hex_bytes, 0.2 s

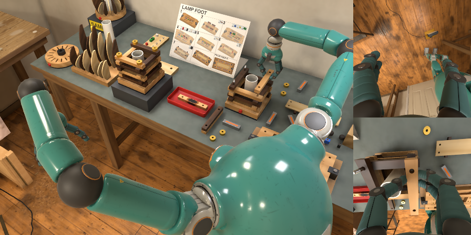R 367 927 1129, 1 100 -1, 83 -1 -56, 18, tips 0 -18 145, 12 18 146, -12 18 146. L -391 754 601, 0 100 1, 84 -1 54, 126, tips 0 75 145, 12 -74 147, -12 -74 147. Base. Camera 1112, -4 73 69, 100 5 0

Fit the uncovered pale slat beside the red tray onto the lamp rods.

8027FF845800800800F8D800800800800800800800800800800800800800800800000800800800800800800800800800800800800
